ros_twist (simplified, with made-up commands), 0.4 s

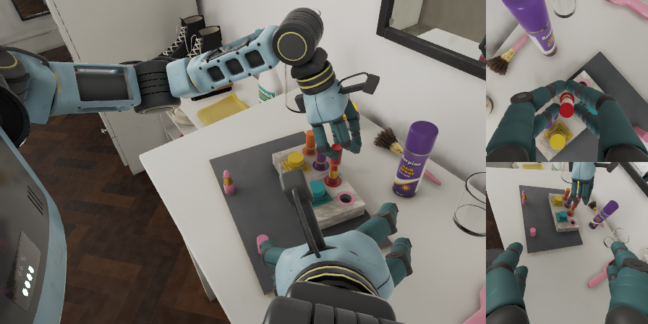R 424 -111 252, 39 64 -66, 92 -23 32, 112, tips 19 -66 131, 19 66 131, -19 66 131, -19 -66 131. L 590 131 135, 31 -26 -91, -65 -76 -1, 0, tips 19 5 131, 19 -9 130, -19 -17 131, -19 17 131. Camera 305 -282 572, 16 71 -69, 95 -31 -10

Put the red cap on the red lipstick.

right_twist: {linear: {x: 0.000, y: 0.000, z: 0.000}, angular: {x: 0.00, y: 0.00, z: 0.00}}
right_gripper: {position: 0.112}
right_thumb: {thumb_x: 0.000, thumb_y: 0.000, thumb_z: 0.000}
right_index: {index_x: 0.000, index_y: 0.000, index_z: 0.000}
right_middle: {middle_x: 0.000, middle_y: 0.000, middle_z: 0.000}
right_ring: {ring_x: 0.000, ring_y: 0.000, ring_z: 0.000}
left_twist: {linear: {x: -0.001, y: 0.001, z: -0.021}, angular: {x: 0.00, y: 0.00, z: 0.00}}
left_gripper: {position: 0.000}
left_thumb: {thumb_x: 0.000, thumb_y: 0.000, thumb_z: 0.000}
left_index: {index_x: 0.000, index_y: 0.000, index_z: 0.000}
left_middle: {middle_x: 0.000, middle_y: 0.000, middle_z: 0.000}
left_ring: {ring_x: 0.000, ring_y: 0.000, ring_z: 0.000}
